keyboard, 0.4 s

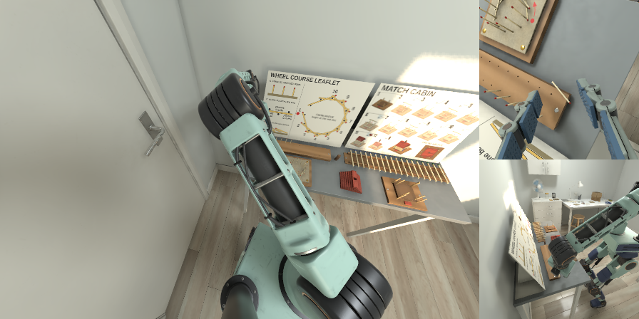R 122 586 482, 36 90 -25, -87 23 -43, 54. Camera 650, 0 84 54, 100 0 0

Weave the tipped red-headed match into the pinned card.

> d6 f2 s4 i17 e32 j6
